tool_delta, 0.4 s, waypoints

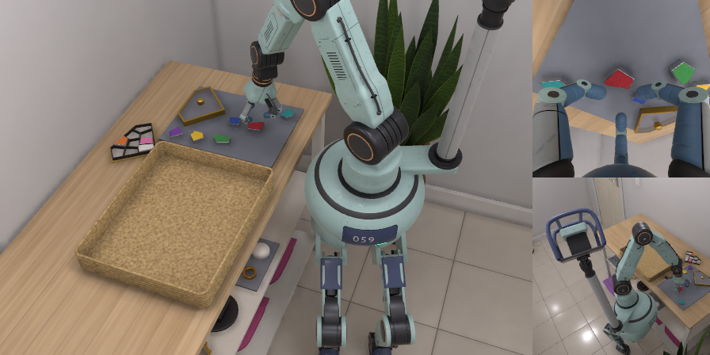R -80 1178 1446, -18 97 16, -98 -19 9, 46, tips 0 -31 132, 27 15 132, -27 15 132. Base. Camera 1241, -3 71 71, 100 4 0

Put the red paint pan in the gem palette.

R506494533521515500500t500501500i500500500m500500500 B500500500
